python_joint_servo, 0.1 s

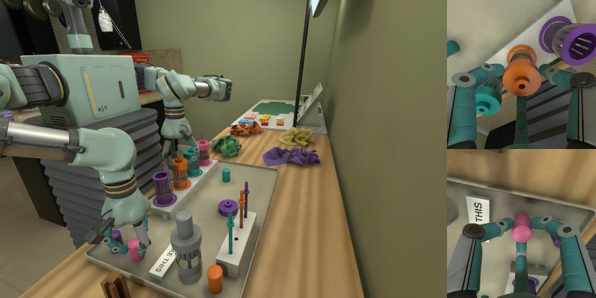R joints 101 54 -124 119 -119 76 62, 413 -284 43, 0 0 -100, -95 31 0, 30, tips 0 -22 147, 21 12 147, -19 11 147. L joints 81 12 -82 115 -136 121 -34, 368 -17 129, -3 -1 -100, -10 -100 1, 59, tips 0 38 146, 33 -18 146, -33 -19 147. Torso joints 404. Base. Camera 739 -537 431, -35 85 -39, 93 37 -2
right.servo_j([1.756, 0.936, -2.170, 2.074, -2.068, 1.325, 1.081])
right.gripper.move(0.030)
right.move_thumb(0.000, -0.022, 0.147)
right.move_index(0.021, 0.012, 0.147)
right.move_middle(-0.019, 0.011, 0.147)
left.servo_j([1.419, 0.206, -1.440, 2.015, -2.368, 2.111, -0.594])
left.gripper.move(0.059)
left.move_thumb(0.000, 0.038, 0.146)
left.move_index(0.033, -0.018, 0.146)
left.move_middle(-0.033, -0.019, 0.147)
torso.move(0.404)
base.move(0.000, 0.000, 0.000)

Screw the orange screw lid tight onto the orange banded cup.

right.servo_j([1.757, 0.936, -2.170, 2.075, -2.069, 1.326, 1.082])
right.gripper.move(0.012)
right.move_thumb(0.000, -0.019, 0.147)
right.move_index(0.018, 0.010, 0.147)
right.move_middle(-0.016, 0.009, 0.147)
left.servo_j([1.494, 0.249, -1.396, 2.016, -2.297, 2.140, -0.644])
left.gripper.move(0.072)
left.move_thumb(0.000, 0.044, 0.146)
left.move_index(0.038, -0.022, 0.146)
left.move_middle(-0.039, -0.022, 0.147)
